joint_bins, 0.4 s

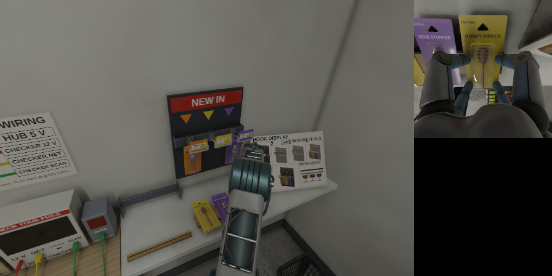R joints -46 62 41 77 0 62 96, 626 -13 55, 0 0 -100, -38 -93 0, 74, tips 0 -47 158, 46 0 158, 0 47 158, -47 0 158. Torso joints 581. Base. Camera 30 164 728, 87 1 -50, 1 -100 0

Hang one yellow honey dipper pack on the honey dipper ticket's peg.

128 128 126 128 128 130 128 84 128 146 123 104 128 119 128 103 119 152 128 119 128 128 128 128
